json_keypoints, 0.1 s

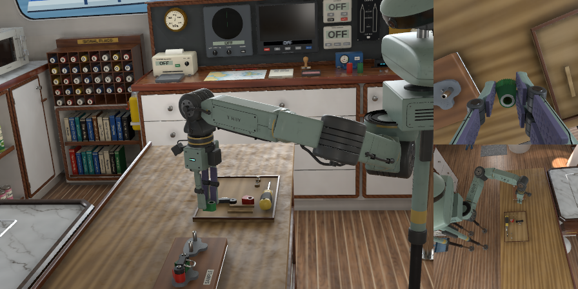R 704 89 100, 0 0 -100, -49 -87 0, 26. Base. Camera 584 1419 685, 6 -95 -31, -100 -4 -7
{"arm": {"points": [704.4, 89.4, 219.6, 715.2, 109.4, 99.5, 692.9, 69.3, 99.6]}, "base": [0.0, 0.0, 0.000]}

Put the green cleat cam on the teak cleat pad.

{"arm": {"points": [710.0, 108.6, 219.9, 711.1, 119.2, 99.9, 708.3, 98.9, 99.9]}, "base": [-0.2, 0.0, 0.000]}
